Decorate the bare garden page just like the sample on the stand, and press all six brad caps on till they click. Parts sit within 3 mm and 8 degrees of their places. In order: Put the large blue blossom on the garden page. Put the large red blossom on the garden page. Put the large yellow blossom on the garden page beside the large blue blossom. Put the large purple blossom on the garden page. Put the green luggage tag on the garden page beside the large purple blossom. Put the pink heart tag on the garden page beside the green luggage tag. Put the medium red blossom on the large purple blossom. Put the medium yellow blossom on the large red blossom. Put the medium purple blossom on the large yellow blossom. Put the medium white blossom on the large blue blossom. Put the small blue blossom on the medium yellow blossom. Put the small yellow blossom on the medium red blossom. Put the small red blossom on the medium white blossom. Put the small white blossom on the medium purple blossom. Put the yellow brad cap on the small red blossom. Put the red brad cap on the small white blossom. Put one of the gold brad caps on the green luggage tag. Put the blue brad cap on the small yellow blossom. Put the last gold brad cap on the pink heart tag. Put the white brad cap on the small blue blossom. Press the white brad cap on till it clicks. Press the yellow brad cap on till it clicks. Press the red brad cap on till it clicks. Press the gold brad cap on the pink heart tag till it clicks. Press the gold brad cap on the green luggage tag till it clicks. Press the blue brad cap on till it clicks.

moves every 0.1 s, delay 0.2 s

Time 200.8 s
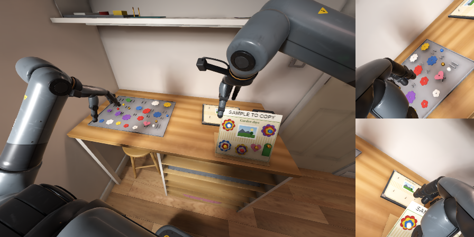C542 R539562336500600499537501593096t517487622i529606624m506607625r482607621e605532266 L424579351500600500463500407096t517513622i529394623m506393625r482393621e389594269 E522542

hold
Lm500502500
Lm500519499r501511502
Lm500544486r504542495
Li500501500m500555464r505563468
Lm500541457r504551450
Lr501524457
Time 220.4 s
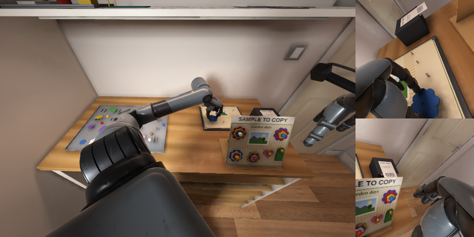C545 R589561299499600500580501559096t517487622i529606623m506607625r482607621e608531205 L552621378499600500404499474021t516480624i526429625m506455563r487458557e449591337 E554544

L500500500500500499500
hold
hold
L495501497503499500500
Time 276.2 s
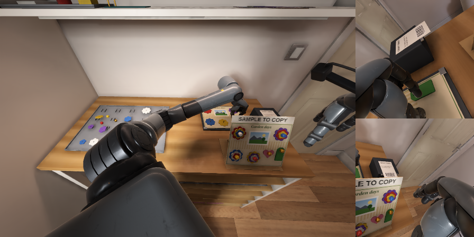C545 R589561299499600500580501559096t517487622i529606623m506607625r482607621e608531205 L581618377500600501402501482007t517471623i525437625m506456575r487460566e478595339 E554544

L448500490
L447500490
L447500490
L446500490500500501500
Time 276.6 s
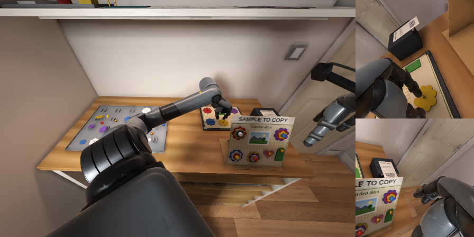C545 R589561299499600500580501559096t517487622i529606623m506607625r482607621e608531205 L559618372501600501402501482007t517471623i525437625m506456575r487460566e456597336 E554544

L446501490
L447501491
L447500490499499500500
L446500490
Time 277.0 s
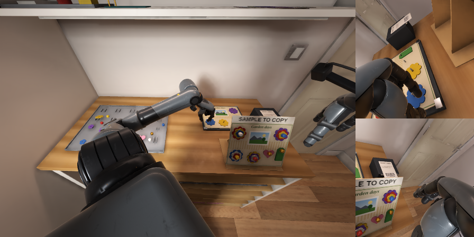C545 R589561299499600500580501559096t517487622i529606623m506607625r482607621e608531205 L536618367501600501402501482007t517471623i525437625m506456575r487460566e435596326 E554544

L445501490500500501500
L446501490
L447501489
L446501489
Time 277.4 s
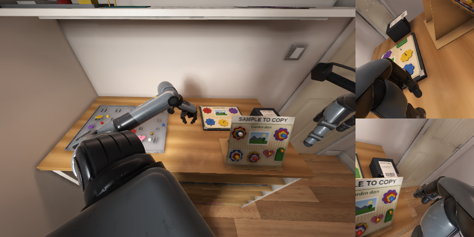C545 R589561299499600500580501559096t517487622i529606623m506607625r482607621e608531205 L513618363501600501402501482007t517471623i525437625m506456575r487460566e419596309 E554544

L446500489
L446500489
L446501490
L446501489
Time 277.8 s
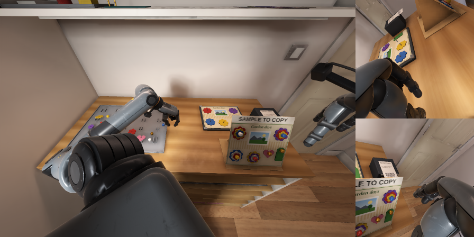C545 R589561299499600500580501559096t517487622i529606623m506607625r482607621e608531205 L490618358501600501402501483007t517471623i525437625m506456575r487460566e410595290 E554544

L447501489
L448501489e500499469
L454504491499499501500e508510476
L464507493e509511483
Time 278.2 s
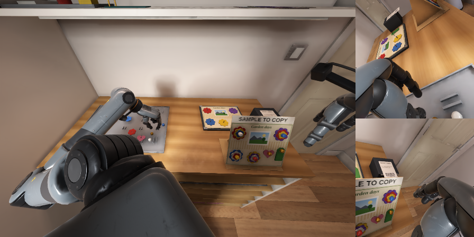C545 R589561299499600500580501559096t517487622i529606623m506607625r482607621e608531205 L468618354501600501401501483007t517471623i525437625m506456575r487460566e407593273 E554544

L476506495e505505490
L490503498
hold
hold
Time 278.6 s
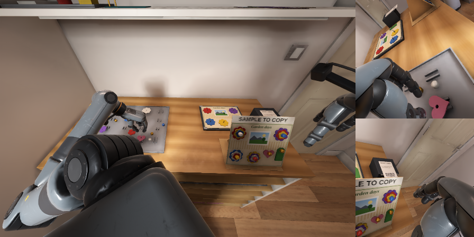C545 R589561299499600500580501559096t517487622i529606623m506607625r482607621e609531205 L452620351501600500402501482007t517471623i525437625m506456575r487460566e410596265 E554544

hold
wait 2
L499500500
hold
hold
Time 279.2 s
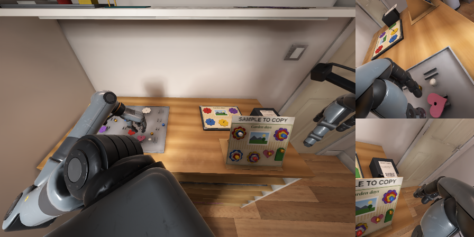C545 R589561299499600500580501559096t517487622i529606623m506607625r482607621e608531205 L451621351500600500402500482007t517471623i525437625m506456575r487460566e410596265 E554544

hold
R500499500 L500500500
R500496500 L500501500
R500493500e500493500 Le501494498
R500489500e500488500 Le502490497
R500487499e500485500 Le503488496
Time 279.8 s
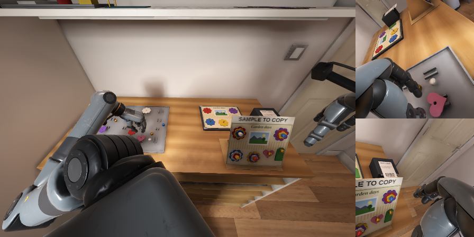C545 R589560299499600500581501559096t517487622i529606623m506607625r482607621e608530205 L451621351500600500402500482007t517471623i525437625m506456575r487460566e410596265 E554544

R500485499e500484500 Le504488496
R500482500e500482500 Le504486496
R500481500e500481500 Le504485496
R500480500e500480500 Le505484496
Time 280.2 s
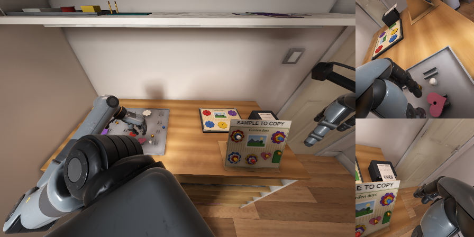C545 R589561299499600500580501559096t517487622i529606623m506607625r482607621e608531205 L451627351500600500402500482007t517471623i525437625m506456575r487460566e411597264 E554544

R500481500e500481500 Le505485496
R500482500e500482500 Le504486497
R500484500e500484500 Le503487498
R500485500e500486500 Le503488498
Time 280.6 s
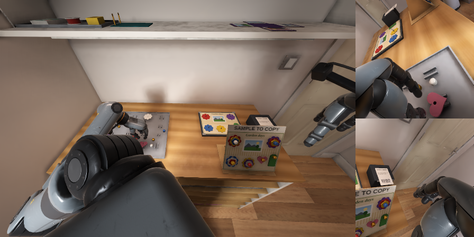C545 R590561299499600500580501559096t517487622i529606623m506607625r482607621e608531205 L451636351500600500402500482007t517471623i525437625m506456575r487460566e413599263 E554544

R500489500e500489500 L500499500e502491498
R500493500e500492500 Le501494499
R500495500
R500498500
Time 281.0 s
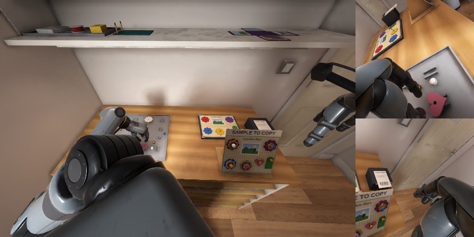C545 R589561299499600500580501559096t517487622i529606623m506607625r482607621e609531205 L451642351500600500402500482007t517471623i525437625m506456575r487460566e414601262 E554544

hold
hold
L501506496500502500500t500503500i500496500
L503512493500503500500t500507500i501492500
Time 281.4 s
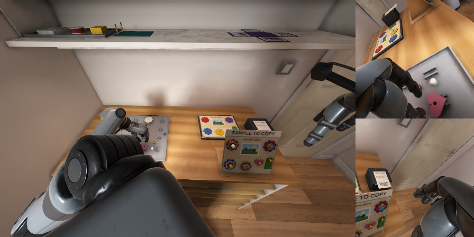C545 R589561299499600500580501559096t517487622i529606623m506607625r482607621e608531205 L451643351500600500402500482007t517471623i525437625m506456575r487460566e414601262 E554544

L502514493t500507500
L502513495500501500500
L501510498
L500507500
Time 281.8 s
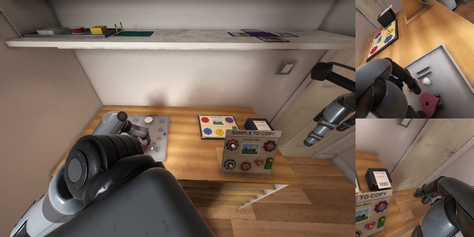C545 R589561299499600500580501559096t517487622i529606623m506607625r482607621e608531205 L452648348500600500401500485017t517477623i526430625m506456575r487460566e415601260 E554544

L500503500
hold
hold
Lt501497500i500502500
L500500500t500495500i499504500
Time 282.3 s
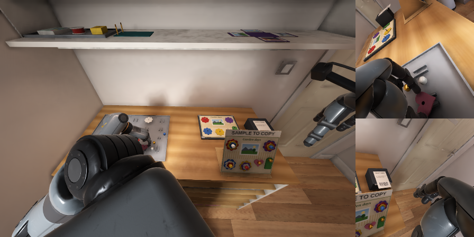C545 R589561299499600500580501559096t517487622i529606623m506607625r482607621e608531206 L452650348501600500401501485018t516478623i526430625m506456575r487460566e416602260 E554544

hold
L499501500t500495500i499505500
Lt500496500i499505500
Lt500496500i499505500
Lt501498499i500503499
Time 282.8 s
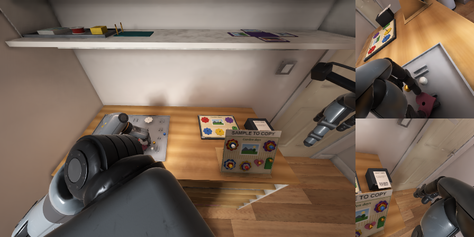C545 R589561299499600500580501559096t517487622i529606623m506607625r482607621e608531206 L452650348501600500401501485013t516474624i525432625m506456575r487460566e415602260 E554544

Lt501494499i499507498m500500498r500500499
Lt501490497i499511496m500500497r500500497
hold
Li499511497m500500497r500500497
Lm500500497r500500497
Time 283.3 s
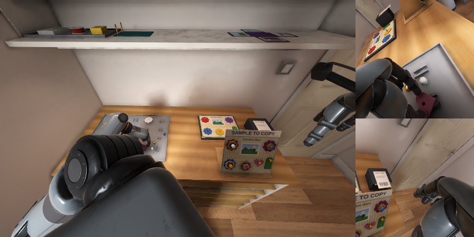C545 R589561299499600500580501559096t517487622i529606623m506607625r482607621e608531206 L452650348501600500401501485013t516474624i525433625m506456573r487460564e415602260 E554544

L499499500m500500497
L500495500m500500497r500500497
L505486502
L512480503m500500497r500499497
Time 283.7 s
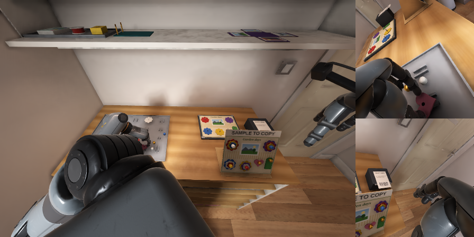C545 R589561299499600500580501559096t517487622i529606623m506607625r482607621e608531205 L452649348501600500401500485013t515474623i525433625m506456569r487460561e415602260 E554544

L526482507
L540486511m500500497r500499498
L549492513
L552497514
